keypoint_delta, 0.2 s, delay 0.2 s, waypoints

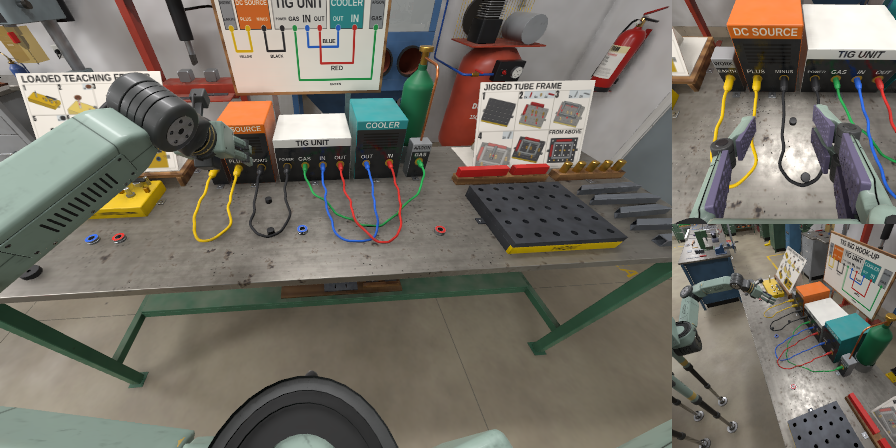R -236 271 498, -5 64 76, 100 0 7, 60. Base. Camera 501, 0 70 72, 100 0 0

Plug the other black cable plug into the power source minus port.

done
